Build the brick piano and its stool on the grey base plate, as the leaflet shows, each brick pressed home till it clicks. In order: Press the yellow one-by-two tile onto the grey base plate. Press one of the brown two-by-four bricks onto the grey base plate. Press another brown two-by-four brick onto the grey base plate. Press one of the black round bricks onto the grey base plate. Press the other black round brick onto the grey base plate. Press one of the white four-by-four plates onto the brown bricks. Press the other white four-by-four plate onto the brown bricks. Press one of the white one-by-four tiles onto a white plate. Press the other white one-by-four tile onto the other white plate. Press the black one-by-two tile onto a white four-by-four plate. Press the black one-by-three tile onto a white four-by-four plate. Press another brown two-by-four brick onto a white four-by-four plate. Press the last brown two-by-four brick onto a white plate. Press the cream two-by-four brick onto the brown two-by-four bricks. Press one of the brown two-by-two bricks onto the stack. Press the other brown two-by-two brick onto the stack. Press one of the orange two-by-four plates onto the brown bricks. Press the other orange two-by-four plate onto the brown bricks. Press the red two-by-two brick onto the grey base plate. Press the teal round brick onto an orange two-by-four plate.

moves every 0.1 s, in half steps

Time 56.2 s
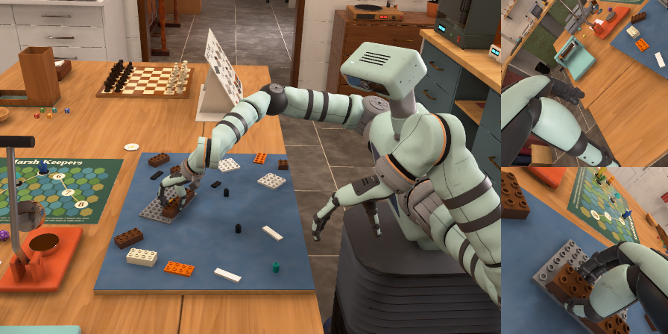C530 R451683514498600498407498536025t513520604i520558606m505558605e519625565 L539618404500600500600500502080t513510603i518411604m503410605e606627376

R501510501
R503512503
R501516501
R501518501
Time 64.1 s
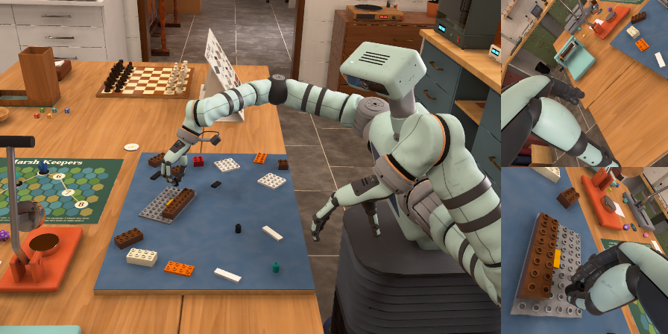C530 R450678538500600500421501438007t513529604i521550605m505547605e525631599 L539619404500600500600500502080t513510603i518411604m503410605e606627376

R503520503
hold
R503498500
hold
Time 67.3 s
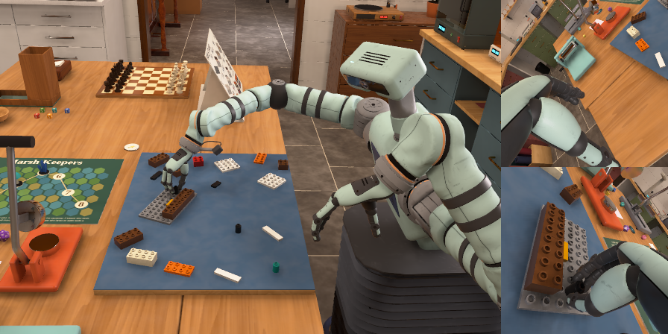C530 R450684538495600495422493438013t513526604i520553606m505550605e526635603 L539618404500600500600500502080t513510603i518411604m503410605e606627376

R503476503t500491500i500507500m500510500
R505458497t500493500
R522446482500494500500
R542444465500488500500
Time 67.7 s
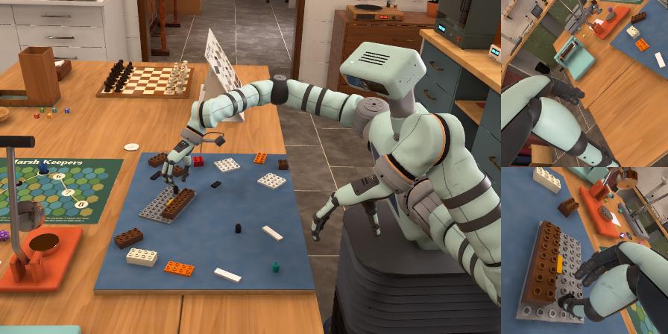C530 R453675535495600495424493436027t513520604i520559606m505559605e527631603 L539618404500600500600500502080t513510603i518411604m503410605e606627376

R558456450503484500500e500468492
R570472436504480498500
R575484431503478497500
R575492431503476497500
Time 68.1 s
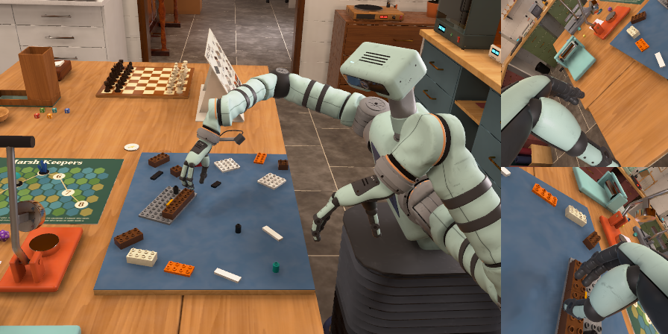C530 R469670521496600497434496425028t513519604i520560606m505560605e527625601 L539619404500600500600500502080t513510603i518411604m503410605e606627376

R575496431503476497500
R577498429501478496500
R577504429501478496500
R574510432501478499500
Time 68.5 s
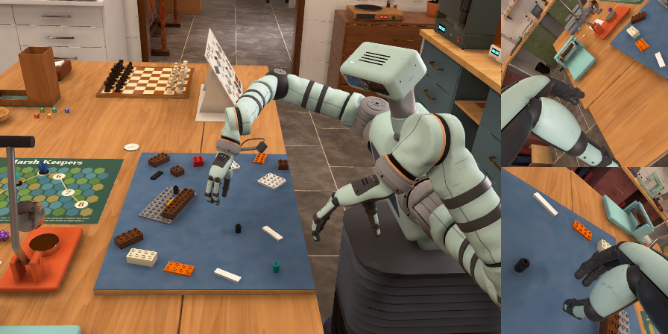C530 R485671505499600499448498414028t513519604i520560606m505560605e525624595 L539618404500600500600500502080t513510603i518411604m503410605e606627376

R567520439501480499500
R557528451503482497500
R535532470500488497500
R516532488e494516486
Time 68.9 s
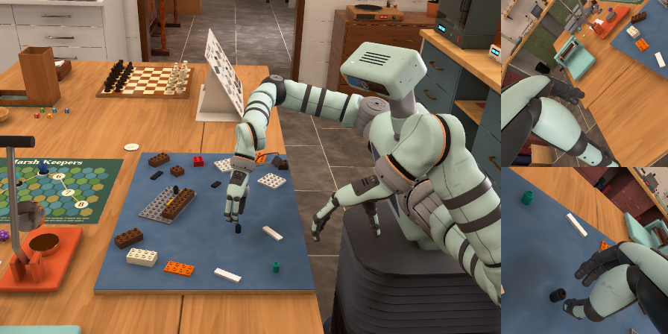C530 R495677495500600500458500409028t513519604i520560606m505560605e522627589 L539619404500600500600500502080t513510603i518411604m503410605e606627376

R507518498500498500500e497508495
R504502501
hold
hold
R501510501
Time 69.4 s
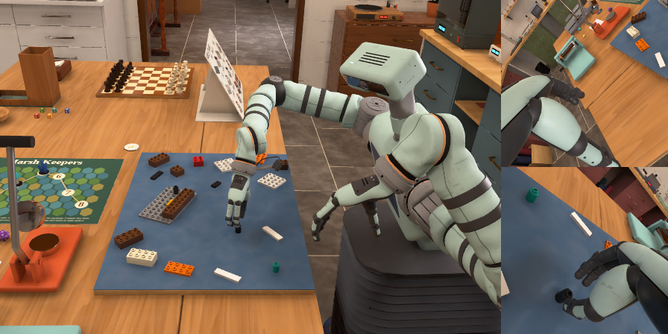C530 R496679495500600500458500409028t513519604i520560606m505560605e521627588 L539618404500600500600500502080t513510603i518411604m503410605e606627376

R501524501
R502526504
R502520504
R503508503
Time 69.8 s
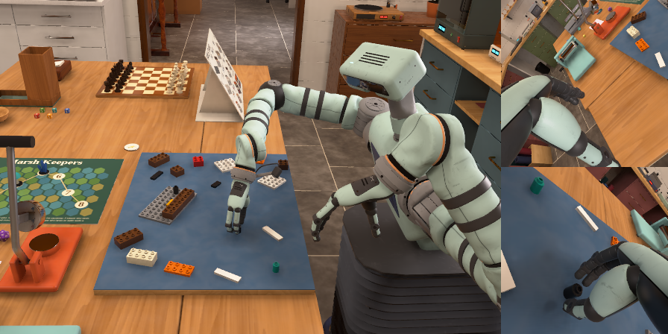C530 R495685495500600500458500409028t513519604i520560606m505560605e521631588 L539619404500600500600500502080t513510603i518411604m503410605e606627376

hold
hold
R501498501t500503500i500496500m500497500
Rt500505500i500493500m500495500
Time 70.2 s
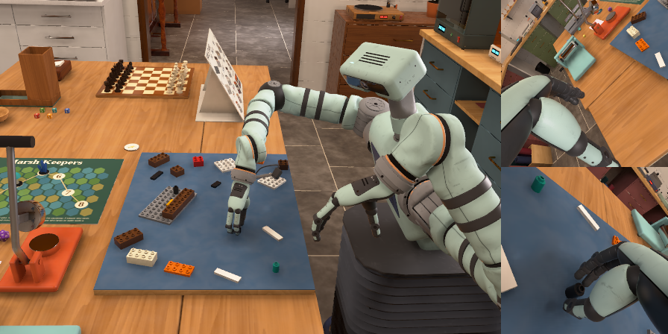C530 R496685495500600500458500409027t513520604i520559606m505559605e521631588 L539618404500600500600500502080t513510603i518411604m503410605e606627376

Rt500505500
Rt500505500i500493499m501495500
Rt500504500i500493499m501495500
Rt500504500i500494500m500495500
